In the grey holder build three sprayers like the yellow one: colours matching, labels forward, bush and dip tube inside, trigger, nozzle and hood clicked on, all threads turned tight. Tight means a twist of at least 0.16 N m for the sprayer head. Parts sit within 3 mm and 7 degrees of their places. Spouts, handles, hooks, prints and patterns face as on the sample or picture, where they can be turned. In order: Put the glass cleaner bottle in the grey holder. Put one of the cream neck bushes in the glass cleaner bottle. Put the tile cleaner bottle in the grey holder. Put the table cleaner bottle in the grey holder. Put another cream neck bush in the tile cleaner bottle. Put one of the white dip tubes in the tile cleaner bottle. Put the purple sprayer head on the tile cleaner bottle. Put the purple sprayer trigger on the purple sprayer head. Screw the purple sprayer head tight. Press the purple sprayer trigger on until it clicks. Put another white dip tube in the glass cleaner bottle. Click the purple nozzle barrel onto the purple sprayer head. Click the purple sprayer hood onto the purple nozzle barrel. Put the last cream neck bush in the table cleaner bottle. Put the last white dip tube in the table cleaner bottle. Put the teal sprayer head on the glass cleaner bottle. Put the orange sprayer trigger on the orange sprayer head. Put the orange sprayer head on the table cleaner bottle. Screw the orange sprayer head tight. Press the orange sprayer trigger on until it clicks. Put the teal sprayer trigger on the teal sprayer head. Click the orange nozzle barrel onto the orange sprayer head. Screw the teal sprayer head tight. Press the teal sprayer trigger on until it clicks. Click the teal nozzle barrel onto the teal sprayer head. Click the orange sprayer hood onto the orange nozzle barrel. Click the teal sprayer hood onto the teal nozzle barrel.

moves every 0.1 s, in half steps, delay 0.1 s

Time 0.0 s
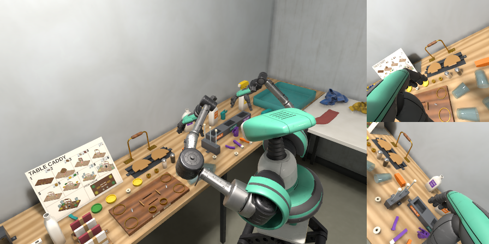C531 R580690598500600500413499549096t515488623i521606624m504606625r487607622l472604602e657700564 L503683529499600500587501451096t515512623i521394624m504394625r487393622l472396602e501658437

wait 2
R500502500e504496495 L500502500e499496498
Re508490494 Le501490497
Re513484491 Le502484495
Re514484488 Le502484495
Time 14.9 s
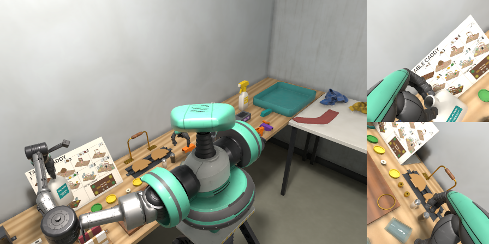C531 R479722547500600500405500531064t515507624i524586626m506586625r490540567l478539560e578709527 L351679463499600500552500415019t516473625i524440626m506440625r490457556l478458551e406655374

R394546450501476502500
R392546451501476502500
R393548453501478502500
R393548453501478502500
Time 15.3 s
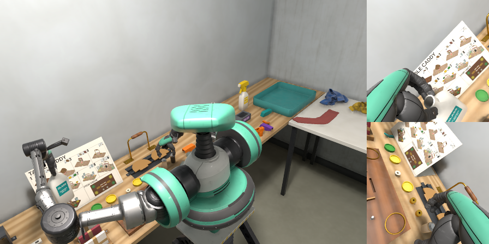C531 R460731538501600500401500517064t515507624i524586626m506586625r490540566l478539560e559715526 L351679463499600500551500414019t516473625i524440626m506440625r490457556l478458551e406655374

R395548452501478502500
R395546452501476502500
R393548453501476502500 Lt502479493m500507497
R393548453499478503500
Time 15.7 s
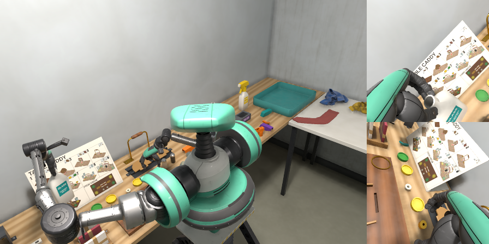C531 R438741528501600500400501500064t515507624i524586626m506586625r490540566l478539560e540716522 L351679463499600500551500414019t516473625i524440626m506440625r490457556l478458551e406655374

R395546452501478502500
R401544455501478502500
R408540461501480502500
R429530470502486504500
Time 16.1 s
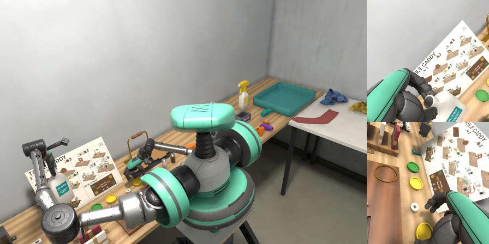C531 R417751519501600500401501484064t515507624i524586626m506586625r490540566l478539560e520712515 L351679463499600500551500414019t515473624i524440626m506439625r490457556l478458551e406655374

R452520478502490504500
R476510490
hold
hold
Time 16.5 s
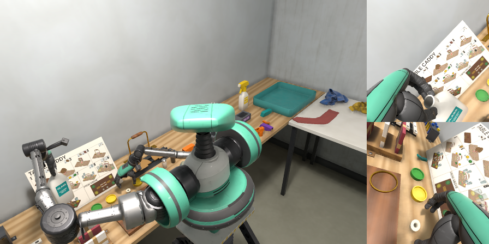C531 R408755515500600501402500478064t515507624i524586626m506586625r490540566l478539560e514710512 L351679463499600500551500414019t515473624i524440626m506439625r490457556l478458551e406655374

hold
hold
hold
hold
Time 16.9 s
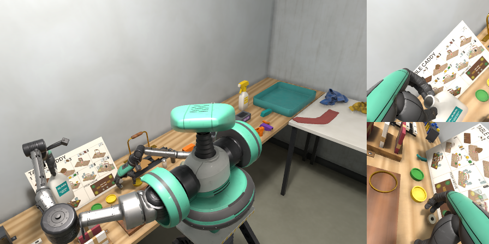C531 R408755515499600501402500478064t515507624i524586626m506586625r490540566l478539560e514710512 L351679463499600500551500414019t515473624i524440626m506439625r490457556l478458551e406655374

hold
R512484514500496500500t500501500
R525466530500492500500t500513499i499495500m500494499r500500499l501500499
R542450552500488500500t500502500i500499500m500498500r500500501
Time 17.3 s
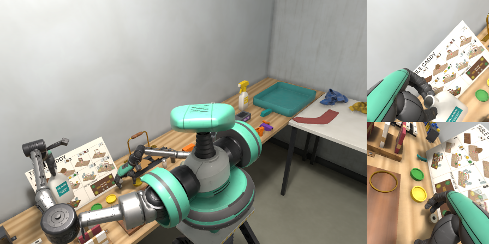C531 R409753517499600501403500477063t515508624i524586626m506586625r490540566l478539560e516710515 L351679463499600500551500414019t515473624i524440626m506439625r490457556l478458551e406655374

R557444572499484498500t500510500i500495500m500494500r500500499
R570448585499482498500t500496500i500500499m500501500r500500501
R577460593499478498500
R580478598500478500500i500501500m500502500
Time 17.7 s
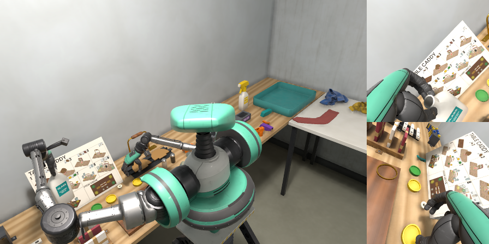C531 R422742532500600501406500466053t515514624i523582625m506582625r490540566l479539559e525707524 L351679463499600500551500414019t515473624i524440626m506439625r490457556l478458551e406655374

R581492600500478500500
R582510599499478498500t500499500
R582524597499478498500
R575540589499480498500 Lt504479494
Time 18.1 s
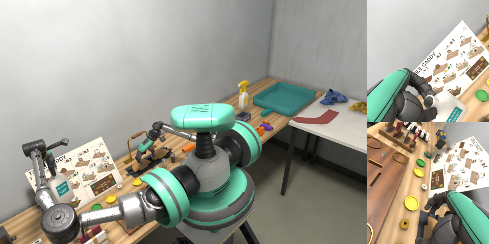C531 R439742553500600501413500451058t515511624i524583625m506584625r490540566l479539559e532704530 L351679463499600500551500414019t515473624i524440626m506439625r490457556l478458551e406655374

R564546577499482498500
R547540559500486500500
R532530538500490500500
R517516518
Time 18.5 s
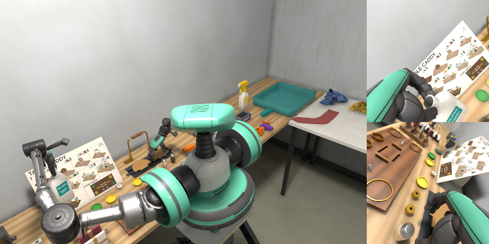C531 R451751568500600500420500441058t515510624i524583625m506583625r490540566l479539559e532701533 L351679463499600500551500414019t515473624i524440626m506439625r490457556l478458551e406655374

hold
R500500500502500499500
hold
R499496498t500497500i500503500m500502500
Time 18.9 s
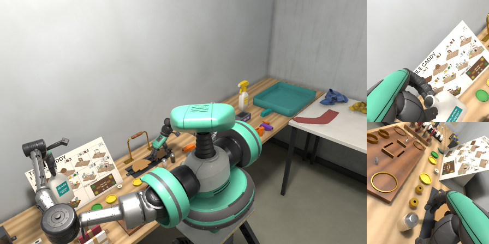C531 R452752569500600500420500440058t515510624i524583625m506583625r490540566l479539559e532700533 L351679463499600500551500414019t515473624i524440626m506439625r490457556l478458551e406655374

R499480498m500503500
R498466496500502500500
R481462485500510500500
R460470467500518500500
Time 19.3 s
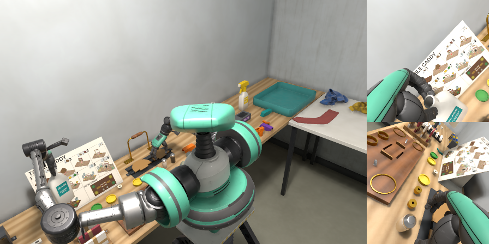C531 R451746568500600500419500442063t515508624i524586625m506586625r490540566l479539559e533700533 L351679463499600500551500414019t515473624i524440626m506439625r490457556l478458551e406655374

R434484449500528500500
R418496435500536500500
R409500428498538501500
R409500428499540503500
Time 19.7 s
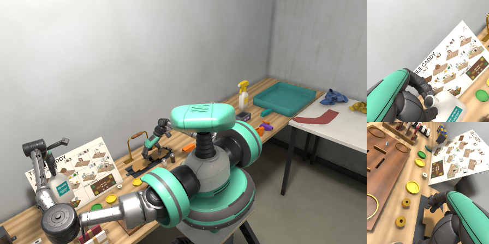C531 R437745557501600500409501460063t515508624i524586625m506586625r490540566l479539559e529704529 L351679463499600500551500414019t515473624i524440626m506439625r490457556l478458551e406655374

R408498429501540502500
R409498428501540502500
R409498428500540500500e446496468
R408498429502540499500e439488462
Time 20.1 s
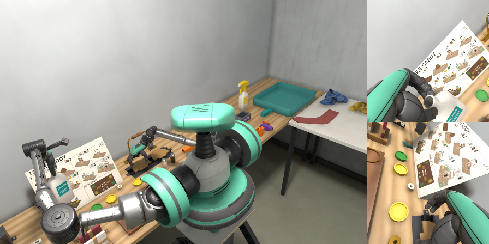C531 R418745542500600500401500487063t515508624i524586625m506586625r490540566l479539559e519705522 L351679463499600500551500414019t515473624i524440626m506439625r490457556l478458551e406655374

R408498429503540501500e432484453
R412504429501540502500e431476451
R428526441501538502500e440470460
R448548458502532499500e452470465
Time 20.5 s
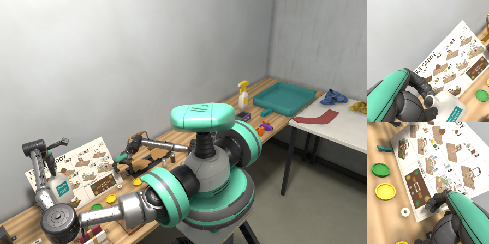C531 R399745527500600500401500516063t515508624i524586625m506586625r490540566l479539559e505700512 L351679463499600500551500414019t515473624i524440626m506439625r490457556l478458551e406655374

R473554480502522499500e469480476
R490542494501514502500e487490489
R499524503e497498499
hold
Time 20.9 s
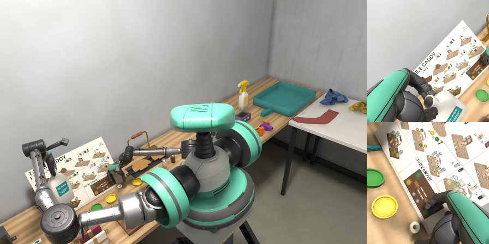C531 R393755523500600500405500530063t515508624i524586625m506586625r490540566l479539559e501697509 L351679463499600500551500414019t515473624i524440626m506439625r490457556l478458551e406655374

hold
hold
hold
R502500499
R502506499t500506500i500495500m500495500
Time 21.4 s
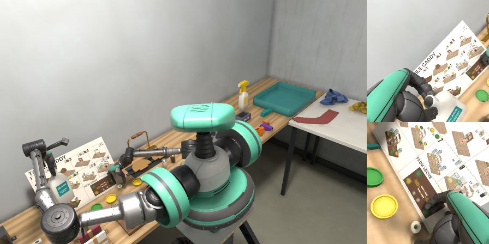C531 R393755523500600500405500530063t515508624i524586625m506586625r490540566l479539559e501698509 L351679463499600500551500414019t515473624i524440626m506439625r490457556l478458551e406655374

R503520496502500499500e497496499
R502530495t500506500i500495500m500495500e495494498
R502534499t500505500i500495500m500495500e493494495
R502532499500498500500t500504500i500495500m500495500e492496493
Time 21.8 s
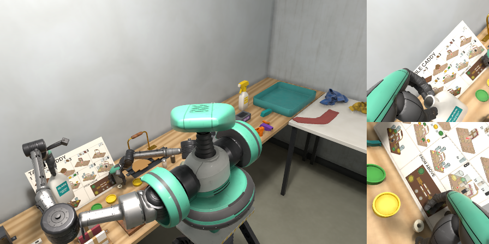C531 R394760523500600501405500530052t515514624i524581625m506581625r490540566l479539559e500697508 L351679463499600500551500414019t515473624i524440626m506439625r490457556l478458551e406655374

R500528500t500504500i500495500m500495500e493496490
R500518500t500503500i500495500m500495500e494498492
R500508500t500504500i500495500m500495500e497496499
Ri500495500m500496500e499494503
